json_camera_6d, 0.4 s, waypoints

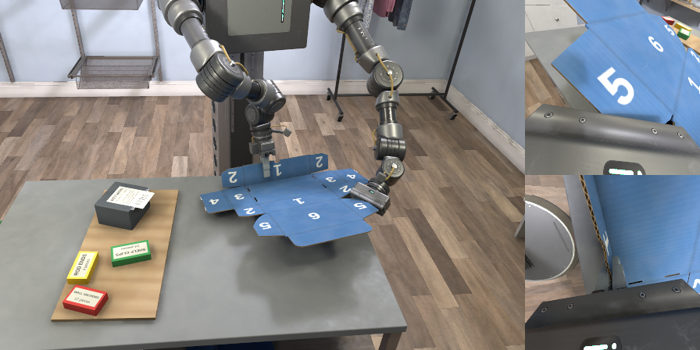R 13 -6 1465, 10 94 32, 30 28 -91, 3. L 261 139 1257, -63 71 -32, -74 -41 54, 0. Base. Camera 876, 4 -82 -57
{"right": {"position": [0.013, -0.006, 1.465], "rotation": [0.950, -0.188, 0.250, 0.296, 0.282, -0.912], "gripper": 0.003}, "left": {"position": [0.261, 0.139, 1.257], "rotation": [-0.251, -0.572, -0.781, -0.737, -0.409, 0.537], "gripper": 0.000}, "base": [0.000, 0.000, 0.000]}

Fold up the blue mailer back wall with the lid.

{"right": {"position": [0.012, -0.001, 1.469], "rotation": [0.946, -0.180, 0.268, 0.311, 0.290, -0.905], "gripper": 0.000}, "left": {"position": [0.261, 0.139, 1.257], "rotation": [-0.252, -0.571, -0.781, -0.740, -0.407, 0.536], "gripper": 0.000}, "base": [0.000, 0.000, 0.000]}
